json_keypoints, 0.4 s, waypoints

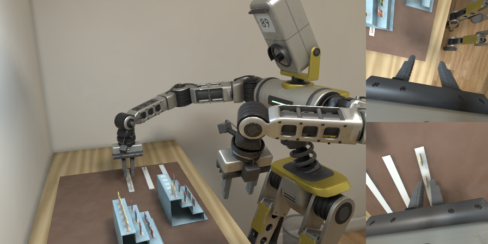R 558 -313 52, 0 0 -100, 98 -18 0, 16. L 444 243 220, -9 -33 -94, -98 18 3, 52. Base. Camera 856 816 605, -41 -86 -29, -90 43 -2
{"right": {"points": [557.5, -313.4, 172.5, 539.8, -309.7, 52.5, 575.5, -316.1, 52.5]}, "left": {"points": [455.1, 282.3, 333.2, 408.9, 249.1, 221.5, 479.9, 236.0, 219.4]}, "base": [0.0, 0.0, 0.000]}

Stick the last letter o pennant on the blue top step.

{"right": {"points": [557.8, -313.5, 166.4, 548.2, -311.3, 46.4, 568.1, -314.8, 46.4]}, "left": {"points": [455.1, 282.6, 333.5, 408.9, 249.3, 221.9, 479.9, 236.3, 219.7]}, "base": [0.1, 0.0, 0.000]}
